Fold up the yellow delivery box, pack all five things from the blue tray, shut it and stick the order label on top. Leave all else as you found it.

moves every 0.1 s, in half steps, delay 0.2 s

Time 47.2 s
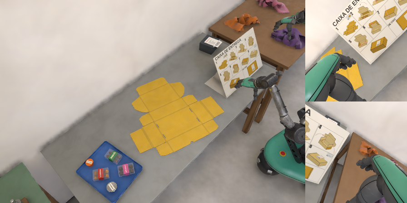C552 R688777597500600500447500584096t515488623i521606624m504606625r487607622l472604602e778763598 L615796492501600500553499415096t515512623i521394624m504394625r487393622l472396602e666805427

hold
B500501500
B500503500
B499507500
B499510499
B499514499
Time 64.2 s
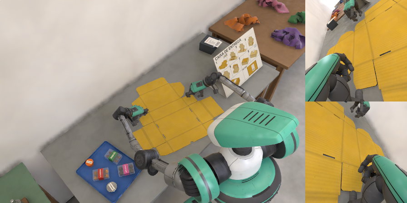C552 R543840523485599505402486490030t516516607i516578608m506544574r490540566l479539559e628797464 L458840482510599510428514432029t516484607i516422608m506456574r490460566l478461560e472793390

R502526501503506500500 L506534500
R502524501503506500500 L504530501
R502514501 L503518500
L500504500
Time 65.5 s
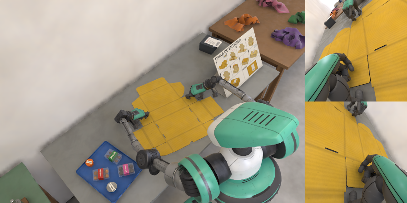C552 R543847524486599508401486494029t516516607i516578608m506544574r490540566l479539559e629799462 L459848482510599510428514432029t516484607i516422608m506456574r490460566l478461560e474794391

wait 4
R498504499t501499501 L502504501t500501501
R493504499497496500500 L507504504
R487504500494492500500 L512502508
R483504499494490500500t501499500 L515502507
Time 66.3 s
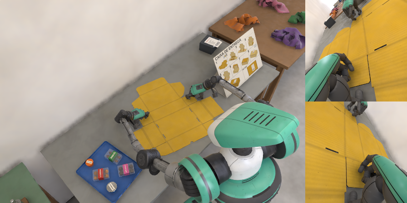C552 R543847524486599507401486494030t516516607i516578608m506544574r490540566l479539559e629799462 L459848482510599510428514432029t516484607i516422608m506456574r490460566l478461560e474794392

R483504499494488500500 L515504507t501501500
R486504498493488499500 L512504508
R486502498494490500500 L512504508
Rt499501500 L510504506
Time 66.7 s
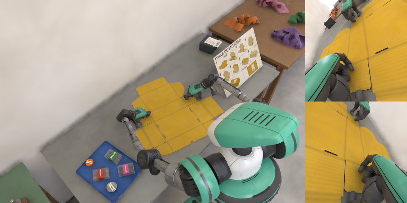C552 R540846523486599503402486488031t517515607i516578608m506544574r490540566l479539559e623797464 L462848483510599510428514432030t515484607i516422608m506456574r490460566l478461560e475795392

R490504497 L509504505t502498499
Rt500503499 Lt502497499
Rt500504499 Lt502496499
Rt500505499
Rt500505498 Lt502495499
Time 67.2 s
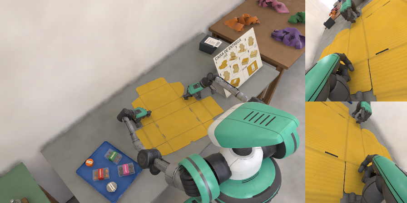C552 R539846523486599500402486484033t516513608i516578608m506544574r490540566l479539559e619796464 L462848484509599509428513432032t515487608i516422608m506456574r490460566l478461560e475795392

R491504498498498499500t500506498 L509504505497500500500t502495498
R484504500496496489500 L512500508492500506500
R480500502497494479500t501505498 L512498510487500512500t503494498
R481494497498494480500 L512494510487500512500
R485490496502498486500t502506497 L512488508491500511500t503494497
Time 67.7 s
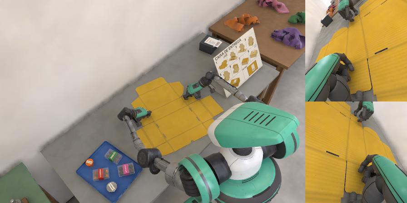C552 R539847524493600499402493482031t515515608i516578608m506544574r490540566l479539559e616794465 L462848484506600505428507431032t515486608i516422608m506456574r490460566l478461560e475794393

R488484495 L513484506t502493496
R488480492500500503500 L513480506501500498500
R489474488499504520500t503506496 L515474504513500485500t502493495
R489470485497508537500 L516468506523500473500
